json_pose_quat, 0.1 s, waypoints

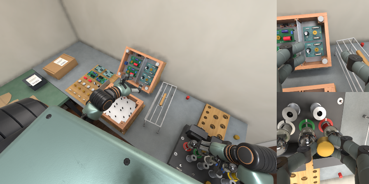R 320 -221 1004, 14 18 -97, 9 98 19, 15, tips 0 -15 144, 12 16 146, -12 17 146. L 471 219 1121, 90 -20 -38, -25 -96 -10, 59, tips 0 39 146, 12 -37 147, -12 -37 147. Base. Camera 115 30 1609, 51 24 -83, 43 -90 0
{"right": {"position": [0.320, -0.221, 1.004], "rotation": [0.065, 0.051, 0.992, 0.094], "gripper": 0.015, "thumb": [0.000, -0.015, 0.144], "index": [0.012, 0.016, 0.146], "middle": [-0.012, 0.017, 0.146]}, "left": {"position": [0.471, 0.219, 1.121], "rotation": [0.029, 0.819, -0.133, 0.557], "gripper": 0.059, "thumb": [0.000, 0.039, 0.146], "index": [0.012, -0.037, 0.147], "middle": [-0.012, -0.037, 0.147]}, "base": [0.000, 0.000, 0.000]}

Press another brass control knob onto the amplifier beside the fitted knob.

{"right": {"position": [0.273, -0.229, 0.978], "rotation": [0.027, 0.062, 0.995, 0.073], "gripper": 0.000, "thumb": [0.000, 0.019, 0.122], "index": [0.012, -0.015, 0.130], "middle": [-0.012, -0.013, 0.129]}, "left": {"position": [0.472, 0.220, 1.120], "index": [0.012, -0.038, 0.147], "middle": [-0.012, -0.038, 0.147]}}
